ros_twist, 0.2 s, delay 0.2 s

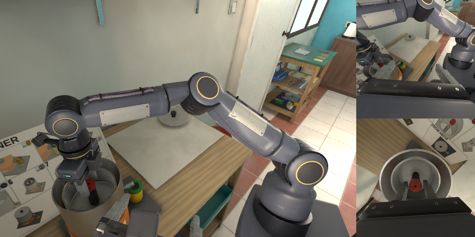R 598 9 218, 0 0 -100, 21 -98 0, 41. L 363 104 368, 12 -88 -47, -99 -6 -14, 110. Base. Camera 303 266 689, 19 -79 -59, -96 -27 5

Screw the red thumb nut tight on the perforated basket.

right_twist: {linear: {x: -0.002, y: -0.002, z: -0.004}, angular: {x: 0.00, y: 0.00, z: 0.00}}
right_gripper: {position: 0.001}
left_twist: {linear: {x: 0.000, y: 0.000, z: 0.000}, angular: {x: 0.00, y: 0.00, z: 0.00}}
left_gripper: {position: 0.110}
cmd_vel: {linear: {x: 0.000, y: 0.000}, angular: {z: 0.00}}
